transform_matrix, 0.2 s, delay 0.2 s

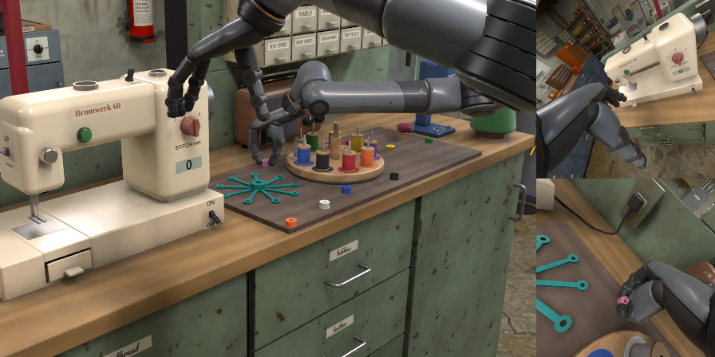R 771 -185 28, 2 -1 -100, 100 3 2, 12, tips 17 33 123, 25 61 124, 6 62 124, -13 40 61. L 528 356 296, 0 0 -100, -98 -21 0, 96, tips 17 13 122, 29 -106 123, 6 -107 125, -18 -107 121. Camera -10 1158 538, 47 -82 -34, -86 -50 1
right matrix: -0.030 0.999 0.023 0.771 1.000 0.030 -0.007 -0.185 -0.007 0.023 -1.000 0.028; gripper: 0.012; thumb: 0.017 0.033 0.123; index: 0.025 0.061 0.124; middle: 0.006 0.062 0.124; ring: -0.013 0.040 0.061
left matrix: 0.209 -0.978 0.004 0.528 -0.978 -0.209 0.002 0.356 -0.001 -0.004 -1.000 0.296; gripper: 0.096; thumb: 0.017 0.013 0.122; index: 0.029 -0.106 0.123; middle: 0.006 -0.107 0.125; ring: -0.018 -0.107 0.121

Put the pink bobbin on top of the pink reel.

right matrix: -0.017 0.999 0.027 0.765 1.000 0.017 -0.008 -0.192 -0.008 0.027 -1.000 0.078; gripper: 0.000; thumb: 0.018 0.042 0.120; index: 0.025 0.056 0.122; middle: 0.006 0.057 0.122; ring: -0.013 0.041 0.057
